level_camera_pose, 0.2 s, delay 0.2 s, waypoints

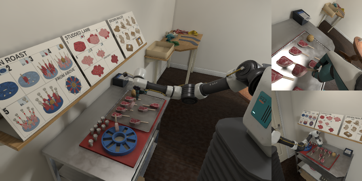R 37 721 1026, -12 98 -18, 34 21 92, 0, tips 15 33 125, 17 53 126, 7 44 65, -10 42 58, -22 41 53. Base. Camera 884, 2 54 84, 100 -3 0
R509680506488598482534521592000t500500500i500500500m500500500r500500500l500500500 B500500500

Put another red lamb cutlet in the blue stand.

R509675499531591473507526596000t502510498i501494499m500500501r500499501 B500501500
